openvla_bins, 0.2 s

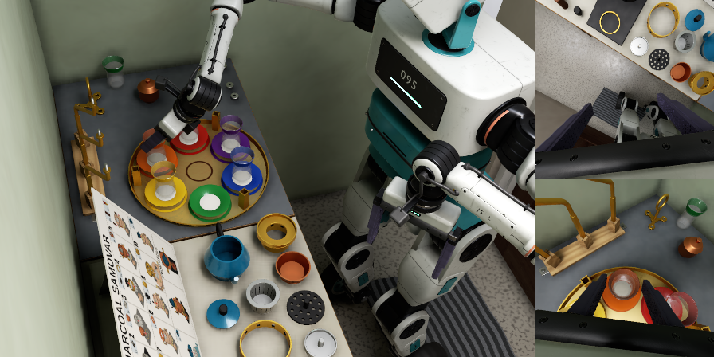R -277 -102 1712, -54 32 78, 47 -66 59, 70. L 261 143 1331, -5 65 76, -83 -45 33, 128. Base. Camera 1352, 5 -64 -76

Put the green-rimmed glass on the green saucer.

133 122 119 128 128 128 139 128 128 128 128 128 128 255 128 128 128
